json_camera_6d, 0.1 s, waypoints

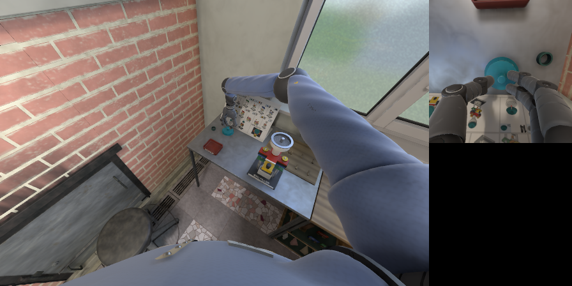R 110 -135 1167, 1 64 77, -76 -50 41, 24, tips 0 -24 177, 15 23 178, -15 22 178. Base. Head 2 50. Camera 1670, 0 -64 -77
{"arm": {"position": [0.110, -0.135, 1.167], "rotation": [-0.646, 0.591, -0.482, -0.763, -0.496, 0.414], "gripper": 0.024, "thumb": [0.000, -0.024, 0.177], "index": [0.015, 0.023, 0.178], "middle": [-0.015, 0.022, 0.178]}, "base": [0.000, 0.000, 0.000], "head": [0.036, 0.873]}

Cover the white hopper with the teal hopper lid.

{"arm": {"position": [0.116, -0.133, 1.175], "rotation": [-0.653, 0.584, -0.482, -0.757, -0.495, 0.427], "gripper": 0.023, "thumb": [0.000, -0.023, 0.177], "index": [0.015, 0.022, 0.178], "middle": [-0.015, 0.021, 0.178]}, "base": [0.000, 0.000, 0.001], "head": [0.040, 0.873]}
